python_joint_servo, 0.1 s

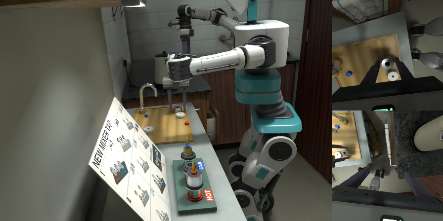R joints 120 53 -97 110 -67 100 -123, 400 -241 1070, 0 0 -100, 0 -100 0, 128. L joints 85 22 -92 101 85 -87 -2, 421 49 868, 0 0 -100, -99 -16 0, 57. Torso joints 345. Base. Camera 188 1274 1367, 22 -90 -37, -98 -20 -9
right.servo_j([2.093, 0.930, -1.689, 1.912, -1.174, 1.750, -2.141])
right.gripper.move(0.128)
left.servo_j([1.492, 0.385, -1.613, 1.761, 1.481, -1.512, -0.032])
left.gripper.move(0.057)
torso.move(0.345)
base.move(0.000, 0.000, 0.000)

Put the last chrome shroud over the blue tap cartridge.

left.servo_j([1.492, 0.379, -1.613, 1.750, 1.488, -1.518, -0.037])
left.gripper.move(0.036)
